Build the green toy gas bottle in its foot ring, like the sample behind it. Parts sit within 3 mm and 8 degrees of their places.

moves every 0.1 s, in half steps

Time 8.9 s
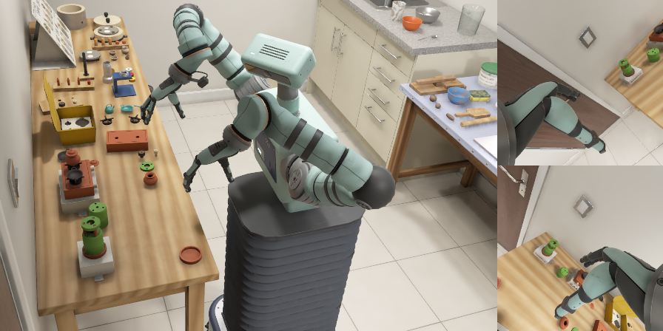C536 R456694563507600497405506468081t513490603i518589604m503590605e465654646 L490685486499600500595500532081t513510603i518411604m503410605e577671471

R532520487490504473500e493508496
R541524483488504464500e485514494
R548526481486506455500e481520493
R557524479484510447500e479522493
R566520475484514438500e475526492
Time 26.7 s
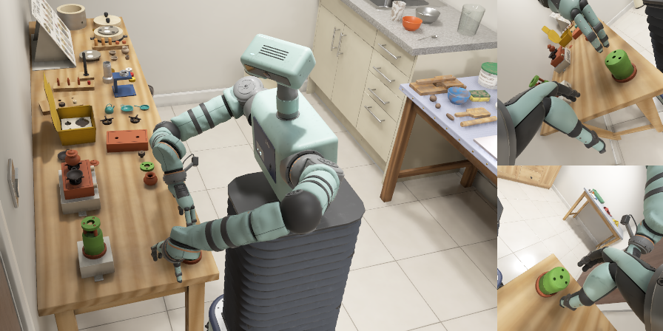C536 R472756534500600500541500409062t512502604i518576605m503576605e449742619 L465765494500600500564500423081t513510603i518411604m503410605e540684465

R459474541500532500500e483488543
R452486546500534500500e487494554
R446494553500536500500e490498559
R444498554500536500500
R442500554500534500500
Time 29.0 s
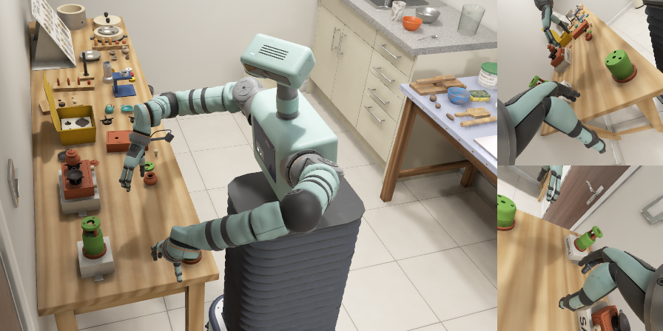C536 R431754569500600500457500410060t512499605i516581605m503563601e447738658 L465765494500600500564500423081t513510603i518411604m503410605e541684464

Rt500490499m502474462
Ri498504499
hold
hold
hold
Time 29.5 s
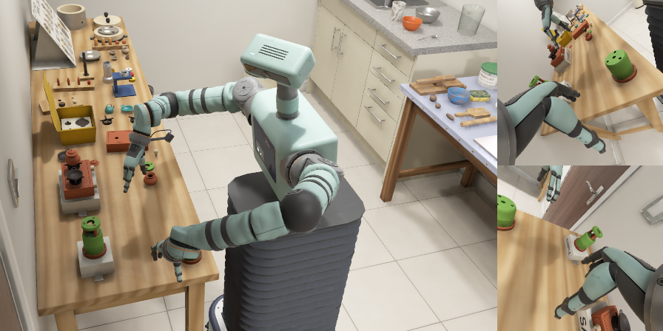C536 R431754569500600500457500410061t512489603i513589604m505537563e447738658 L465765494500600500564500424081t513510603i518411604m503410605e541684464

B500498500
B500494500
B500487500
B501480500
B501473500
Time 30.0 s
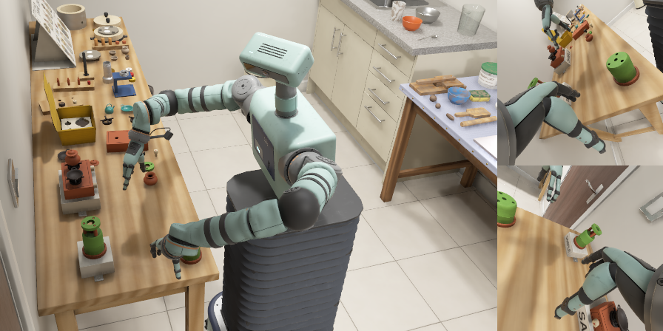C536 R430754574500600501457500410061t512489603i513589604m505537563e445738663 L464765498500600501564500424081t513510603i518411604m503410605e539684469

B501467500
B501461500
B501455500
B501450499
B501445499
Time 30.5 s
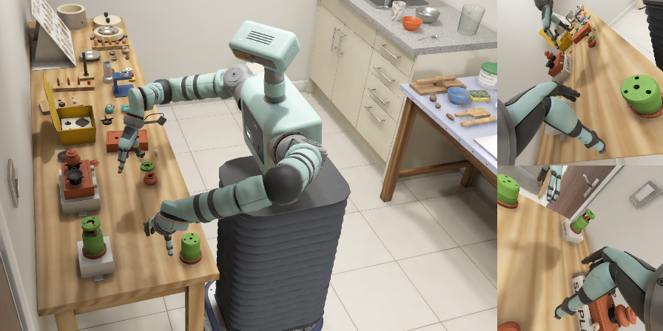C536 R422754595500600500457500410061t512489603i513589604m505537563e438738685 L456765520500600500564500423081t513510603i518411604m503410605e531684491

B501441500
B502438500
B502434500
B502431500
B501430499
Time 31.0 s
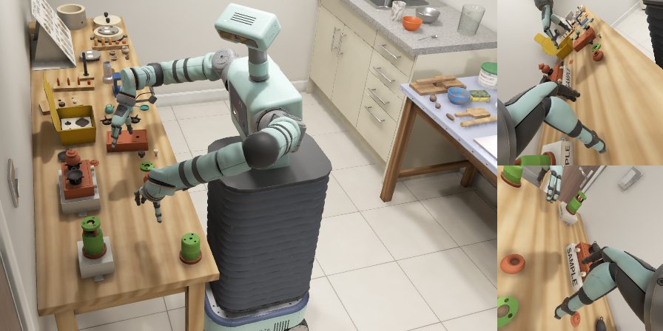C536 R410754628500600500457500410061t512489603i513589604m505537563e426738717 L444765553500600500564500423081t513510603i518411604m503410605e519684523

B501429499
B502428500
B502428500
B502429499
B502431499
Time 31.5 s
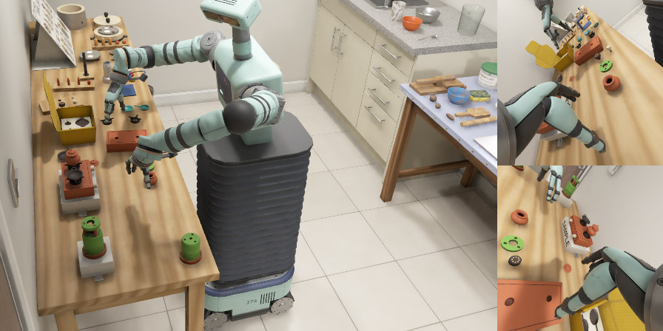C536 R396754666500600500457500410061t512489603i513589604m505537563e413738754 L430765590500600500564500423081t513510603i518411604m503410605e505684560

B502433500
B501435500
B501438500
B501443500
B502447500
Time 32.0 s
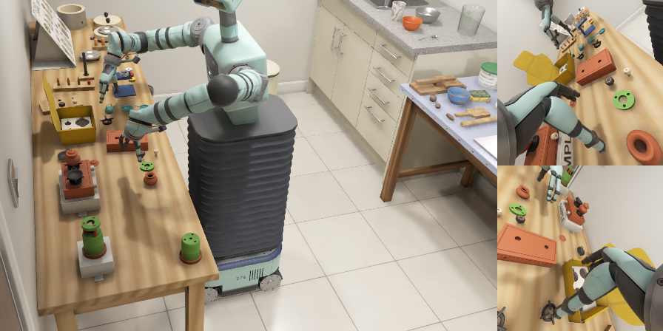C536 R385754699500600500457500410061t512489603i513589604m505537563e401738787 L418764624500600500564500423081t513510603i518411604m503410605e494684593

B502452500
B501458500
B500464499
B501470499
B501476500
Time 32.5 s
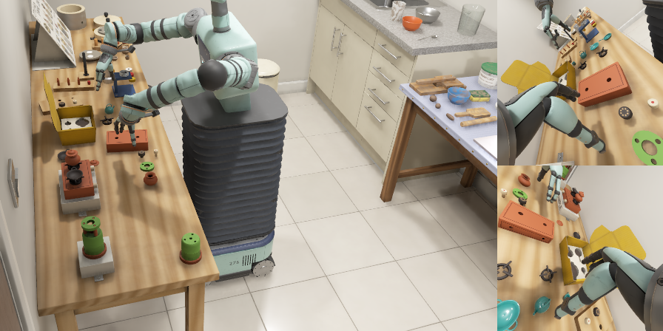C536 R377754720500600500457500410061t512489603i513589604m505537563e394738808 L410764645500600500564500423081t513510603i518411604m503410605e486684614

B500483500
B500490500
hold
hold
hold
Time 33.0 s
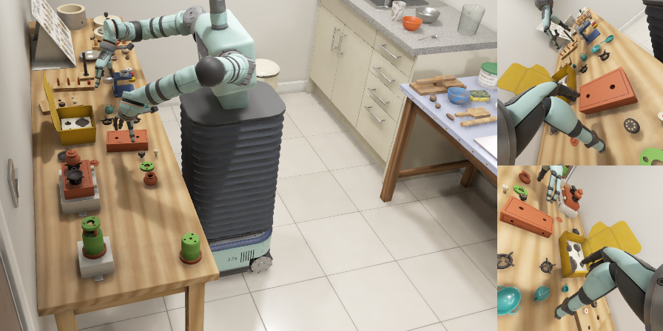C536 R375754724500600500457500410061t512489603i513589604m505537563e392738813 L409764649500600500564500423081t513510603i518411604m503410605e484684619

hold
hold
R500498508t501502501
R491504520t500511501i499494501
R481510535500498500500t500516501i499489501
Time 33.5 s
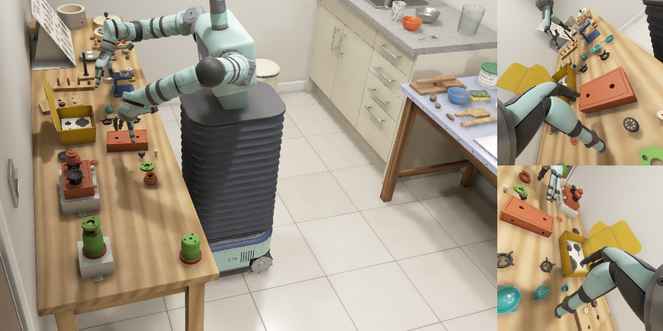C536 R375754726500600500457500410058t513492604i513587604m505537563e393738814 L409765649500600500564500423081t513510603i518411604m503410605e484684619

R470516556500496500500t500511501i500489501
R461522575500496500500t500508500i500488500
R457528584500496500500i500488500e533520558
R454528586500496500500t500502498i500488500e535520552
R452528587500496500500t500506499i500488500e532514547
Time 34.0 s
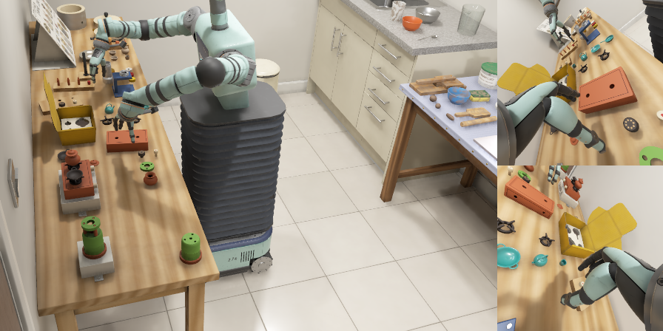C536 R365760743500600500460500408035t512505605i512569605m505537563e400742829 L409765649500600500564500423081t513510603i518411604m503410605e484684619

R452528585500496500500t500510500i500490500e529510540
R454528586502496500500t500511500i500495500e527508533
R454528586502496500500t500511500i500497500
R455528582502496500500t500501500i500496500m500500499
R459528574502496500500t501504499i501491498m500500498
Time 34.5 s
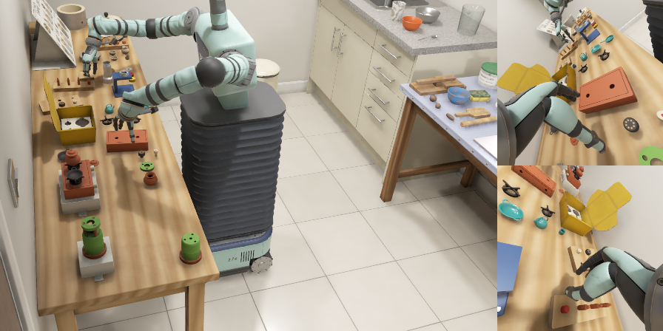C536 R350770768500600500464500407016t513518605i513558605m506536563e408744839 L409764649500600500564500423081t513510603i518411604m503410605e484684619

R470526554t500503500i500499500m499500500
R484524533t500504500i500498500
R494512515500500502500t501508499i501495499m500500499
Rt500501500i500502500m501500500
hold
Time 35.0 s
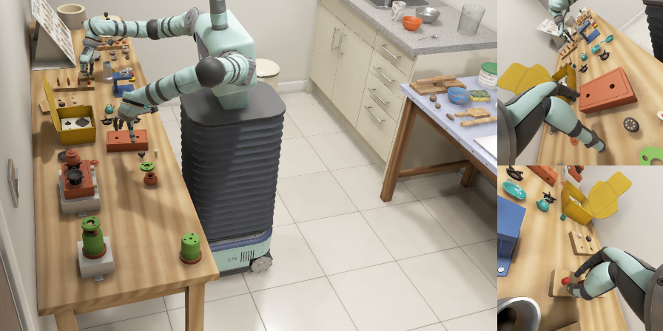C536 R345775777500600500465500406007t513524604i514552604m505536561e410746840 L409764649500600500564500423081t513510603i518411604m503410605e484684619

Rm500500501
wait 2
R502498499
hold
R502496499
hold
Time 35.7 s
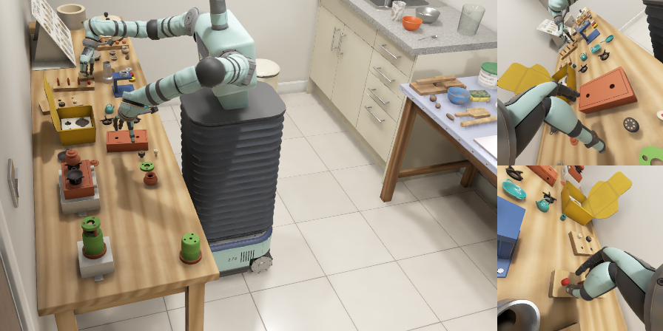C536 R345775776500600500465500406012t513522604i513556605m505536562e409746840 L409764649500600500564500423081t513510603i518411604m503410605e484684619

hold
hold
R501512496
R500526492
R499532494
R500530498i500501500
